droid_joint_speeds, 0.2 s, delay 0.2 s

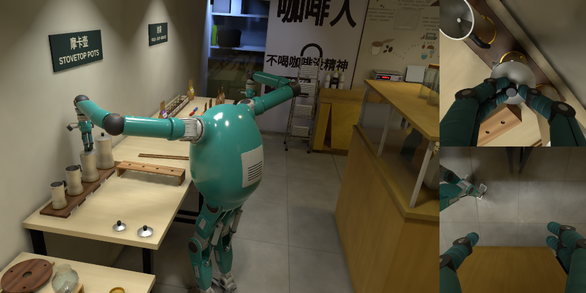R joints 94 137 -75 125 115 -97 66, 196 -490 1107, -1 -1 -100, 58 -82 0, 100, tips 0 -60 145, 12 58 146, -12 58 147. L joints 76 89 -60 78 -82 98 -5, 447 521 1042, -4 2 -100, 97 -23 -5, 12, tips 0 16 146, 12 -13 147, -12 -13 147. Torso joints 483. Base. Camera -1048 1248 1734, 60 -70 -39, -75 -66 5

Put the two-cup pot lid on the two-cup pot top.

[0.00, 0.00, 0.00, 0.00, 0.00, 0.00, 0.00, 0.20, 0.000, 0.000, 0.000, 0.000, 0.000, 0.000, 0.000, 0.000, 0.000, 0.07, -0.01, 0.03, -0.04, -0.01, 0.09, -0.01, 0.79, 0.000, 0.000, 0.000, 0.000, 0.006, 0.000, 0.000, 0.000, 0.000, 0.000, 0.000, 0.000, 0.00]
